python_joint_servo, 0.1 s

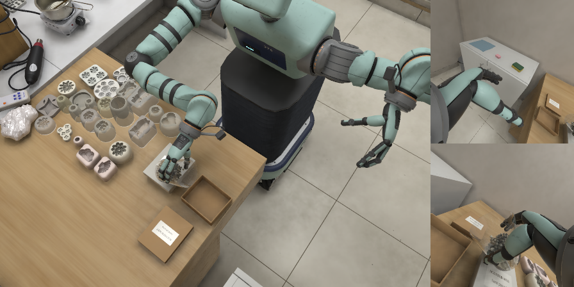R joints 93 31 -60 105 53 -113 125, 632 36 106, 43 13 -89, 90 -9 42, 67, tips 12 -2 104, 18 78 105, 3 78 105. L joints -32 81 104 130 130 -100 138, 397 388 329, 56 -58 -59, -59 -78 22, 81, tips 13 10 103, 18 -89 104, 3 -89 105. Torso joints 79. Camera 876 373 1031, -37 -29 -88, -61 80 -1
right.servo_j([1.618, 0.545, -1.050, 1.838, 0.919, -1.977, 2.181])
right.gripper.move(0.067)
right.move_thumb(0.012, -0.002, 0.104)
right.move_index(0.018, 0.078, 0.105)
right.move_middle(0.003, 0.078, 0.105)
left.servo_j([-0.557, 1.406, 1.820, 2.274, 2.266, -1.744, 2.408])
left.gripper.move(0.081)
left.move_thumb(0.013, 0.010, 0.103)
left.move_index(0.018, -0.089, 0.104)
left.move_middle(0.003, -0.089, 0.105)
torso.move(0.079)

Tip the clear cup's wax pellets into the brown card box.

right.servo_j([1.651, 0.490, -1.109, 1.780, 0.921, -2.066, 2.136])
right.gripper.move(0.053)
right.move_thumb(0.013, 0.022, 0.104)
right.move_index(0.017, 0.061, 0.106)
right.move_middle(0.003, 0.068, 0.104)
left.servo_j([-0.556, 1.404, 1.814, 2.277, 2.263, -1.740, 2.406])
torso.move(0.080)
